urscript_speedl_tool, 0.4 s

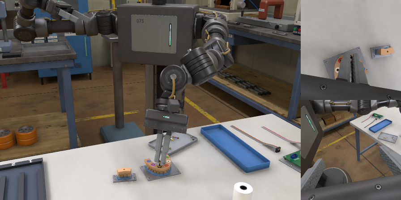R -271 140 1213, 89 42 -18, -15 -10 -98, 110. L 27 429 674, -17 87 -47, -97 -8 21, 5. Camera 480, 0 37 93, 100 0 0

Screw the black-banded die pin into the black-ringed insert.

speedl(in_tool([0.000, 0.000, 0.000, 0.00, 0.00, 0.00]), a=5) # right
rq_move(0) # right
speedl(in_tool([-0.001, 0.001, 0.000, 0.00, -0.01, 2.06]), a=5) # left
rq_move(243) # left
